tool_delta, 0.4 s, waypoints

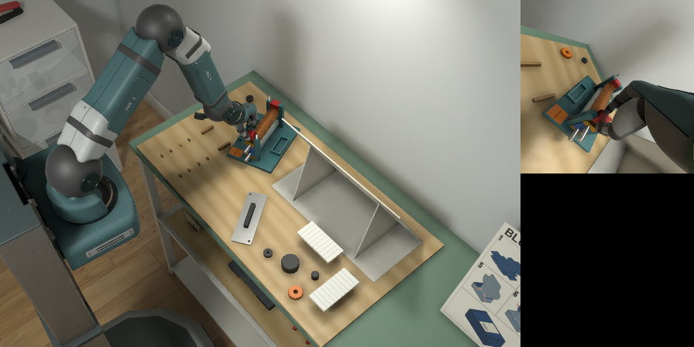R -61 1335 1206, 17 98 -7, 47 -2 88, 7, tips 15 31 124, 15 61 126, 7 45 63. Base. Camera 1467, -2 78 62, 100 2 0

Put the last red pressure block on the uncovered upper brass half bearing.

R501499508500500500493t501515495i502485495m500500500 B500500500
